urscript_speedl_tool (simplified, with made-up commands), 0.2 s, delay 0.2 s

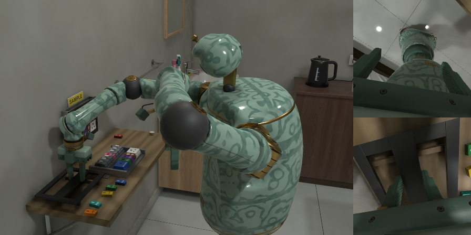R -354 675 1186, 0 100 0, 96 0 -26, 36. L -7 455 929, 0 100 0, -15 0 99, 110. Base. Camera 1567, 1 35 94, 100 -2 0

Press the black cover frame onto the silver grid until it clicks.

right: speedl(in_tool([0.176, 0.051, -0.018, 0.00, 0.00, 0.00]), a=5)
right: rq_move(198)
left: speedl(in_tool([0.000, 0.000, 0.000, 0.00, 0.00, 0.00]), a=5)
left: rq_move(0)
set_base([0.000, 0.000, 0.00])
